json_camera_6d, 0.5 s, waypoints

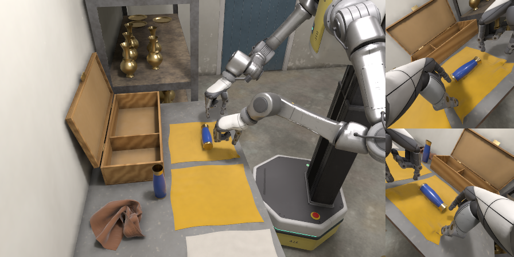R 100 -66 1180, 2 87 50, -93 21 -32, 31, tips 13 19 135, 16 87 137, 7 47 79, -11 44 70. L 123 43 1037, -2 70 72, 99 12 -8, 31, tips 13 -18 135, 17 -84 138, 7 -47 79, -11 -44 70. Base. Camera 742, 0 -79 -61
{"right": {"position": [0.100, -0.066, 1.180], "rotation": [0.379, 0.455, -0.806, -0.925, 0.206, -0.319], "gripper": 0.031, "thumb": [0.013, 0.019, 0.135], "index": [0.016, 0.087, 0.137], "middle": [0.007, 0.047, 0.079], "ring": [-0.011, 0.044, 0.070]}, "left": {"position": [0.123, 0.043, 1.037], "rotation": [0.141, -0.707, 0.693, 0.990, 0.115, -0.084], "gripper": 0.031, "thumb": [0.013, -0.018, 0.135], "index": [0.017, -0.084, 0.138], "middle": [0.007, -0.047, 0.079], "ring": [-0.011, -0.044, 0.070]}, "base": [0.000, 0.000, 0.000]}

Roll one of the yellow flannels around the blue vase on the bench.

{"right": {"position": [0.133, -0.064, 1.182], "rotation": [0.386, 0.485, -0.785, -0.914, 0.083, -0.398], "gripper": 0.046, "thumb": [0.012, 0.008, 0.134], "index": [0.016, 0.094, 0.136], "middle": [0.007, 0.047, 0.080], "ring": [-0.011, 0.044, 0.070]}, "left": {"position": [0.154, 0.042, 1.046], "rotation": [0.144, -0.682, 0.717, 0.975, 0.223, 0.016], "gripper": 0.047, "thumb": [0.011, -0.007, 0.134], "index": [0.016, -0.094, 0.136], "middle": [0.007, -0.047, 0.080], "ring": [-0.011, -0.044, 0.071]}, "base": [0.000, 0.000, 0.000]}
